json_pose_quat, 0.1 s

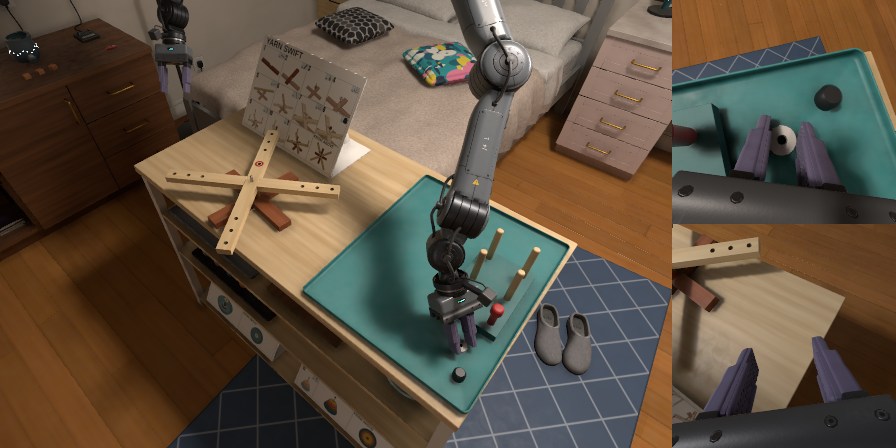R 386 -362 186, 49 37 -79, 60 -80 0, 56. L 471 680 24, 24 52 -82, 91 -42 0, 28. Base. Camera 948 739 825, -52 -44 -74, -64 76 0
{"right": {"position": [0.386, -0.362, 0.186], "rotation": [0.103, -0.897, -0.301, -0.308], "gripper": 0.056}, "left": {"position": [0.471, 0.680, 0.024], "rotation": [0.160, -0.804, -0.514, -0.253], "gripper": 0.028}, "base": [0.000, 0.000, 0.000]}

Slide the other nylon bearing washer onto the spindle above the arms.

{"left": {"position": [0.471, 0.677, 0.036], "rotation": [0.159, -0.806, -0.510, -0.254], "gripper": 0.000}}
